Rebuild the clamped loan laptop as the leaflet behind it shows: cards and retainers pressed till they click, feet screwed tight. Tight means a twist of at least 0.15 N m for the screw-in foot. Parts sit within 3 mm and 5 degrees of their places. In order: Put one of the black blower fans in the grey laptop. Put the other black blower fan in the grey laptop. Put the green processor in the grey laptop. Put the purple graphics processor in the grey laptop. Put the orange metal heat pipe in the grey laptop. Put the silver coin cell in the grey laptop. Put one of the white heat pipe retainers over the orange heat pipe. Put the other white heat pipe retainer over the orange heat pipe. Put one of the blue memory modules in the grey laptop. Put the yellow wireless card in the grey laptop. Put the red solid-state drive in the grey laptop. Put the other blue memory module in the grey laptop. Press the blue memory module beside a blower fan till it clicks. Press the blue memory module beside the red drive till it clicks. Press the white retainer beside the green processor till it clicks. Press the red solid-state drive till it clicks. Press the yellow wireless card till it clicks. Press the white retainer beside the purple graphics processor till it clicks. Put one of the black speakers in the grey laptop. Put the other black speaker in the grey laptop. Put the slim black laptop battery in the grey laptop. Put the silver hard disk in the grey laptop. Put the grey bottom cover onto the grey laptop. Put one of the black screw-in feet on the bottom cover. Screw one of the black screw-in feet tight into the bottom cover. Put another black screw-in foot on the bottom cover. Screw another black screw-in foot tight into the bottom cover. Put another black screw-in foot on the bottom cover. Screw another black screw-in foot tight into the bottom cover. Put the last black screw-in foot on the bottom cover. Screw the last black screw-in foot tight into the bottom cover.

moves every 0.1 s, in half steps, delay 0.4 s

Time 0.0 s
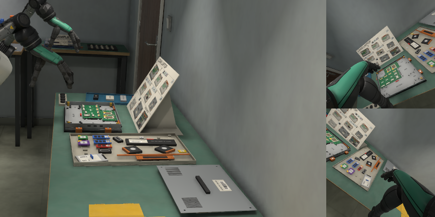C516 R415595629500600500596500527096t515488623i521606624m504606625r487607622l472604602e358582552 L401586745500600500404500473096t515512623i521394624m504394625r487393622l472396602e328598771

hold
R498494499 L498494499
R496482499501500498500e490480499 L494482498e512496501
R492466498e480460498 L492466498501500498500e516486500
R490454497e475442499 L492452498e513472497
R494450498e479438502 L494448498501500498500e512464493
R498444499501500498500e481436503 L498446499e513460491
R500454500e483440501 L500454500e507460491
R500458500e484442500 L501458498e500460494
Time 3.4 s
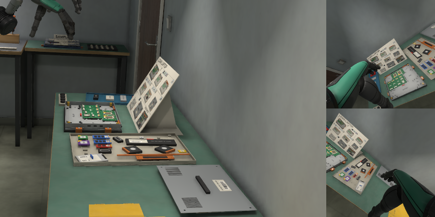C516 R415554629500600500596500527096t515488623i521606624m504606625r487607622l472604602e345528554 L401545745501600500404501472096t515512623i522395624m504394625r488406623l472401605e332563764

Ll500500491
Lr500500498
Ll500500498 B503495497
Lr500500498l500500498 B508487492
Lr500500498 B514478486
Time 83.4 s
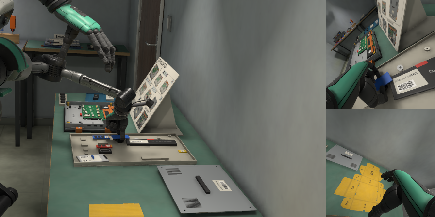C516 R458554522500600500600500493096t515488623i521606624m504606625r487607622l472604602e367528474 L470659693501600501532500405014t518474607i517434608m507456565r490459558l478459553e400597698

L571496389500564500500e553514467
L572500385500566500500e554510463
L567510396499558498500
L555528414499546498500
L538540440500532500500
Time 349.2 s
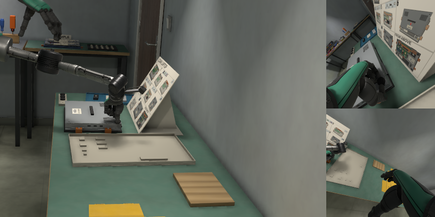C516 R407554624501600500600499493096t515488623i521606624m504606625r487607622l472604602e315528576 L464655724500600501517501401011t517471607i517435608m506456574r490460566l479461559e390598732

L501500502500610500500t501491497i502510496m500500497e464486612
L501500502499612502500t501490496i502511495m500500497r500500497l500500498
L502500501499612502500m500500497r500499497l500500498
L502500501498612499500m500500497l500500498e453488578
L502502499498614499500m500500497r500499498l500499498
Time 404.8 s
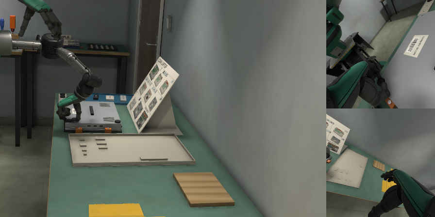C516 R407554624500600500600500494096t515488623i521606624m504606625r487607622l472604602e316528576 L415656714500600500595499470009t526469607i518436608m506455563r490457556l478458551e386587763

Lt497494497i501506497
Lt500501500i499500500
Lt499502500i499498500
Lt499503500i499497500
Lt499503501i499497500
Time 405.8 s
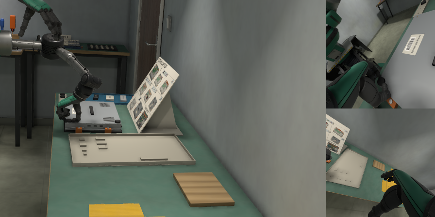C516 R407554624501600500600500493096t515488623i521606624m504606625r487607622l472604602e315528576 L415656714500600500594500467013t527472607i518433608m506455563r490457556l478458551e386587762

Lt496500499m500501505
Lt501498500r500499503l501501504
Lr500500502l500500502
L500498500t502498500
L500488500
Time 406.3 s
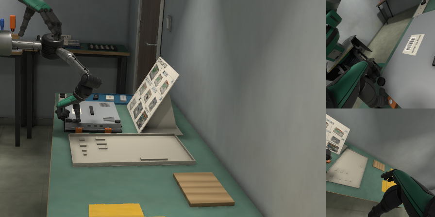C516 R407554624501600500600499493096t515488623i521606624m504606625r487607622l472604602e315528576 L415656714500600500594500467021t515479606i517430608m506456572r490460563l478461557e386587762

L499474502
L497466512500496500500
L492466527500492500500
L484474556500486500500
L479484583500478500500e456488575
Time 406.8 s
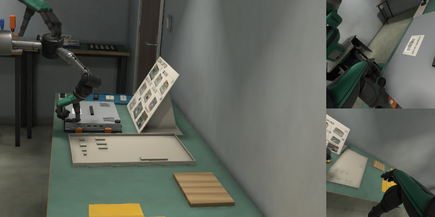C516 R407554624501600500600499493096t515488623i521606624m504606625r487607622l472604602e315528576 L415655714500600500594500467019t516477606i517430608m506457574r490460566l478461560e386586762

L472494606500470500500e443490586
L468498620499464502500e426496591
L467500626499458502500e417498587
L468500628500454500500
L468500628500452500500
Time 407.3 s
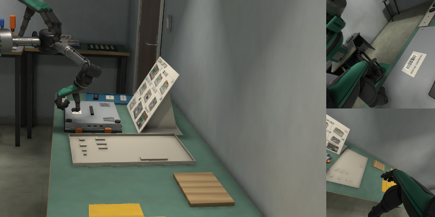C516 R407554624501600500600500494096t515488623i521606624m504606625r487607622l472604602e315528576 L412648728501600500598499480019t517476606i517430608m506457574r490460566l478461560e380583773

L466500628500450500500
L466500628501450502500
L468500628501450502500
L469498626502450501500
L469500626502450501500
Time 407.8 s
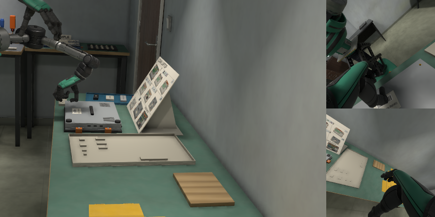C516 R407554624501600500600499493096t515488623i521606624m504606625r487607622l472604602e315528576 L403648762501600499598500521019t517476606i517430608m506457574r490460566l478461560e358583796

L468500628502452501500
L468500628502456501500
L467500626502458501500
L471504619502462499500
L476516601502470499500
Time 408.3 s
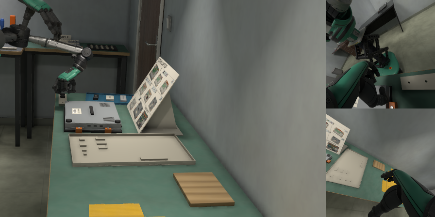C516 R407554624501600500600499493096t515488623i521606624m504606625r487607622l472604602e315528576 L394648796500600499578501563019t517476606i517430608m506457574r490460566l478461560e338585805

L480532578502478501500
L489538545502488501500
L499536518500494500500
L501526504
L500514500
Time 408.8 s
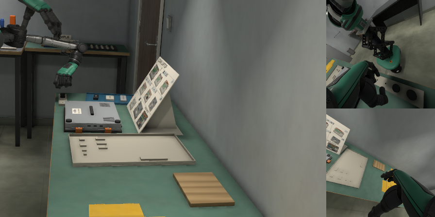C516 R406554624501600500600499493096t515488623i521606624m504606625r487607622l472604602e315528576 L387649825500600499553501585019t517476606i517430608m506457574r490460566l478461560e333585806

L500506500
hold
hold
hold
hold
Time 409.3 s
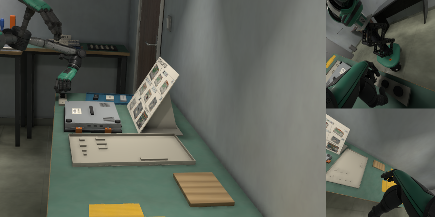C516 R407554624501600500600499493096t515488623i521606624m504606625r487607622l472604602e315528576 L385657831500600499547501588019t517476606i517430608m506457574r490460566l478461560e338587805

L502506501
L501516502502500499500
L502522501
L502522501
L502518501
L500510500
L500504500
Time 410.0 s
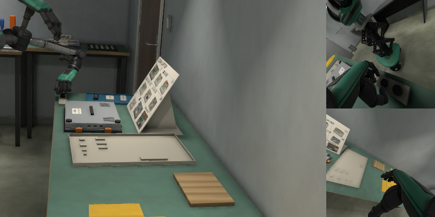C516 R407554624501600500600499493096t515488623i521606624m504606625r487607622l472604602e315528576 L386659831500600500547500588019t517476606i517430608m506457574r490460566l478461560e339588804

hold
hold
Lt500498500i500503500
Lt501496500i501505500
hold
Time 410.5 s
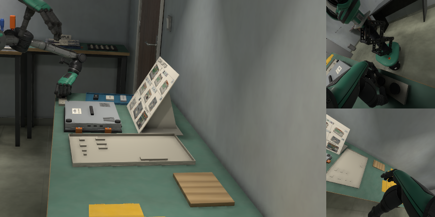C516 R407554624501600500600499493096t515488623i521606624m504606625r487607622l472604602e315528576 L386663831500600500547500588019t517476606i517430608m506457574r490460566l478461560e340589804

Lt501497500i501505500
Lt500498500i500505500
Lt500498500i500505500
Lt500501500i500502499
Lt500497498i501504497m500500498r500500498l501500498
Lt500493497i501508496m500500497r500500497
Lt500492497i501508496m500500497l501500497
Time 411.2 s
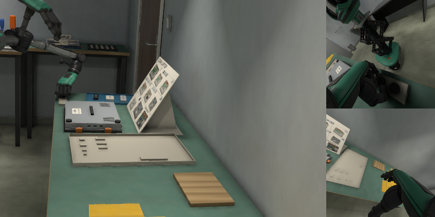C516 R407554624501600500600499493096t515488623i521606624m504606625r487607622l472604602e315528576 L386663831500600500547500588011t517472606i518436608m506457574r490460566l478461560e340589804

Lt501491497i502510496m500500497r500500497
Lm500500497r500500497l501500498
Lm500500497l501500498
Lm500500497r500500497l500500498
hold
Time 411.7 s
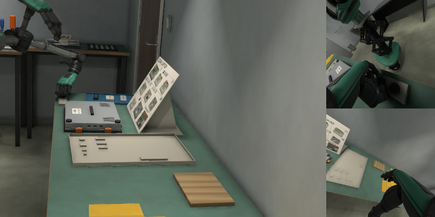C516 R407554624501600500600499493096t515488623i521606624m504606625r487607622l472604602e315528576 L386663832500600500547500588010t517471606i518437608m506457571r490460563l479461557e340589804

Lm500500497r500499497l500500498
L498494499
L498488499
L500478500i501511495m500499498r500499498l500499499
L500468500500498500500
L501458498500490500500
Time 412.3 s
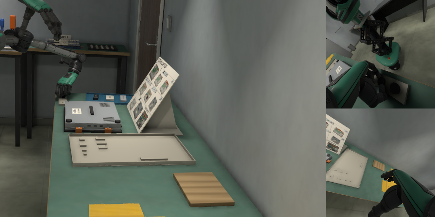C516 R407554624501600500600499493096t515488623i521606624m504606625r487607622l472604602e315528576 L386663831500600500547500588009t518471606i518437608m506456566r490460559l479461554e340589804

L502452492500482500500m500499499r499499499l500499499
L508448477500464500500
L516450459500448500500
L522464438500434500500
L526480424500424500500
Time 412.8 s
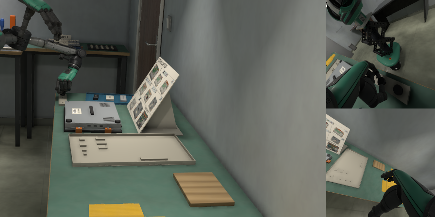C516 R407554624501600500600500493096t515488623i521606624m504606625r487607622l472604602e315528576 L386656831500600500545499589010t518471607i518437608m506455563r490458557l478460552e337587805

L529492419498418499500
L529498419498418499500e419502498
L529500419498420499500e423504493
L529500419499424498500e438492491
L526504424499436498500e457488492
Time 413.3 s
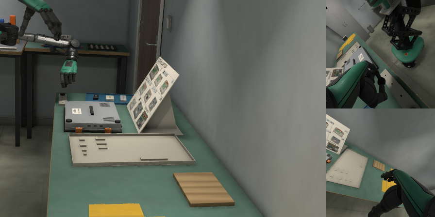C516 R407554624500600500600500493096t515488623i521606624m504606625r487607622l472604602e315528576 L391646819500600502497498600010t518471607i518437608m506455562r490458556l478459551e321584807

L525510432499450498500e473492494
L520510450499468498500
L509516469501484498500
L504514485500494500500
L502508494
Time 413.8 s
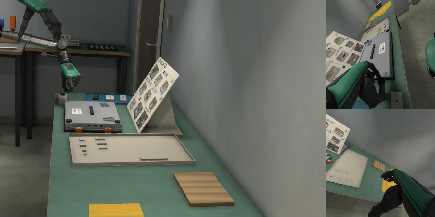C516 R406554624500600500600500493096t515488623i521606624m504606625r487607622l472604602e316528576 L398646798498600501434498575010t518471607i518437608m506455562r490458556l478459551e304582806

L500504500
hold
hold
hold
hold
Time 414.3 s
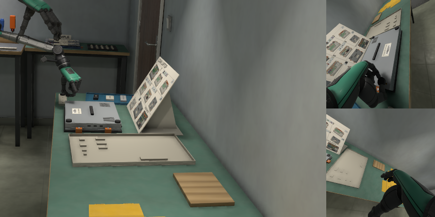C516 R407554624501600500600499493096t515488623i521606624m504606625r487607622l472604602e315528576 L401649790499600501423499563010t518471607i518437608m506455562r490458556l478459551e304581806

L502506501
L502514501
L502520501
L502520501
L500518500
L500514500
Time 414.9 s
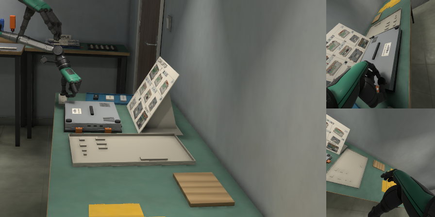C516 R407554624501600500600499493096t515488623i521606624m504606625r487607622l472604602e315528576 L401650790499600501423499563010t518471607i518437608m506455562r490458556l478459551e304581806

L500510500
L500506500
hold
hold
L501504498500520500500t499491495i502511494r500499500
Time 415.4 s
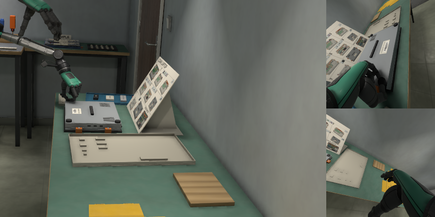C516 R407554624501600500600499493096t515488623i521606624m504606625r487607622l472604602e315528576 L401655790499600501423499563010t518471607i518437608m506455562r490458556l478459551e305582806

L501504498500546500500t499490495i502512494
L501504496500572500500
L501504496500592500500
L501504496500602500500
L501504496500604500500
L499504496500604500500
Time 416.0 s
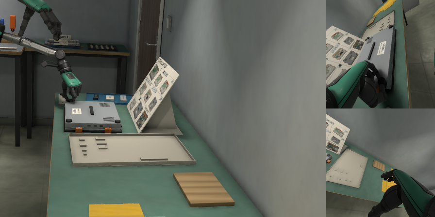C516 R406554624501600500600499493096t515488623i521606624m504606625r487607622l472604602e315528576 L401655790500600501433499574010t517471607i518437608m506455562r490457556l478459551e308583807

L499504496499604502500
L497504497501604502500
L497504497502604501500
L496504499500604500500e557500483
L496504499499600502500
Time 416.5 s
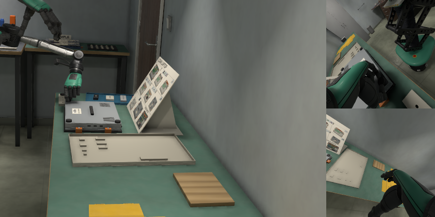C516 R406554624501600500600499493096t515488623i521606624m504606625r487607622l472604602e315528576 L401655789501600501516499599010t517471607i518437608m506455562r490457556l478459551e330585807

L496504499501582502500
L498504499502560501500
L498504501500534500500
hold
hold
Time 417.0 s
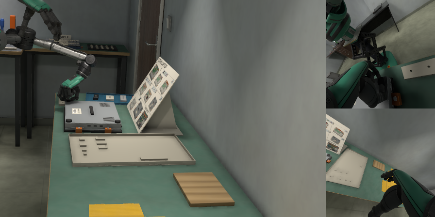C516 R407554624501600500600499493096t515488623i521606624m504606625r487607622l472604602e315528576 L401655789501600500589499545010t517471607i518437608m506455562r490457556l478459551e346586802

L501502502499498502500t500492497i502509496
L501498502499496502500t500497499i501503499
L501498502500494500500t500501500i500499500
L501500502500488500500t500502500
L501500502500470500500t500503500i499499499
